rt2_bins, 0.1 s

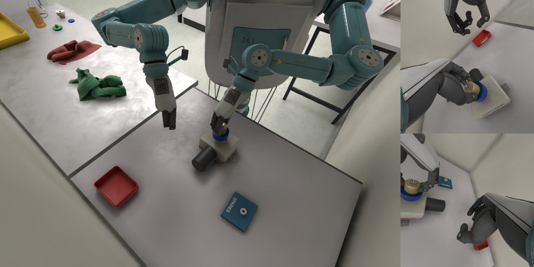R 469 -293 171, 0 0 -100, 97 26 0, 14, tips 17 26 107, 17 67 107, 6 44 74. L 442 -134 129, 0 0 -100, -82 57 1, 26, tips 15 -26 124, 24 -66 125, 6 -67 125. Base. Camera 855 -209 622, -61 1 -79, -2 100 3

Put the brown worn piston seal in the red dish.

0 128 128 128 128 128 128 217 128 128 128 128 128 128 128 128 128 128 128 133 128 128 128 226 128 128 128 128 128 128 128 129 128 128 128 128
